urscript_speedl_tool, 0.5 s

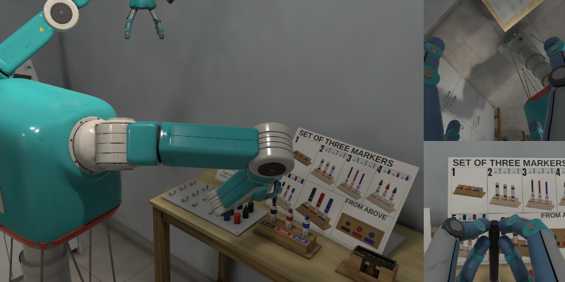R 207 559 1061, 77 1 64, 45 70 -56, 16, tips 0 -15 123, 15 0 122, 0 14 123, -15 0 123. L -212 173 1303, 0 100 0, 83 0 -56, 126, tips 0 73 123, 73 0 123, 0 -73 123, -73 0 123. Base. Camera 751, 1 38 92, 100 -3 0

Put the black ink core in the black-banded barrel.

speedl(in_tool([-0.011, 0.012, 0.000, 0.00, 0.00, 0.00]), a=5) # right
rq_move(252) # right
set_thumb([0.000, 0.000, 0.000]) # right
set_index([0.002, -0.002, 0.000]) # right
set_middle([-0.002, 0.002, 0.001]) # right
set_ring([0.000, -0.002, -0.001]) # right
speedl(in_tool([0.000, 0.000, 0.000, 0.00, 0.00, 0.00]), a=5) # left
rq_move(0) # left
set_thumb([0.000, 0.000, 0.000]) # left
set_index([0.000, 0.000, 0.000]) # left
set_middle([0.000, 0.000, 0.000]) # left
set_ring([0.000, 0.000, 0.000]) # left
set_base([0.000, 0.000, 0.000])
